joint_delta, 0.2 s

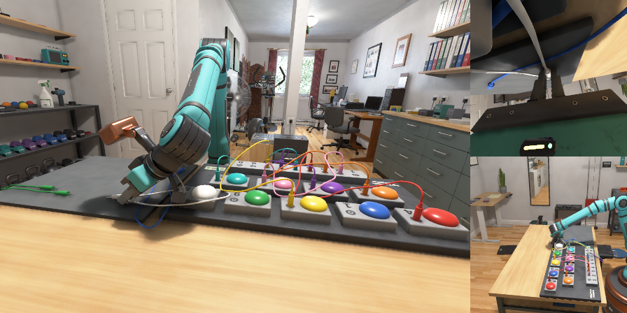R joints -20 16 103 -46 78 119, 751 86 26, 10 -71 -69, 99 14 0, 11. Base. Camera 1115 511 289, -89 -35 -29, -38 92 3

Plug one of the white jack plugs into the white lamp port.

R499499498501502498489 B500500500
